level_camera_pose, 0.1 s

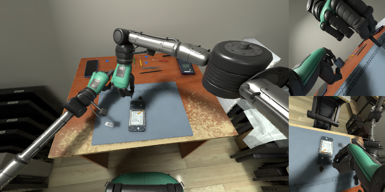R -59 414 332, 17 98 12, -39 18 -90, 0, tips 17 38 124, 21 50 122, 4 48 119, -9 33 67, -19 34 62. L -160 433 430, 24 63 73, -37 76 -53, 10, tips 17 -29 107, 18 -65 108, 7 -44 74, -10 -41 65, -21 -40 59. Base. Head 0 44. Camera 1258, 0 80 60, 100 0 0
R485604333517598512461518410000t500500500i500500500m500500500r500500500l500500500 L460608358524563573463576447010t500500500i500500500m500500500r500500500l500500500 B500500500 E500500

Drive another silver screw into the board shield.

R485604333518598511459518410000t500506498i500496499m500498499r500499501 L460608358524563573463576446010
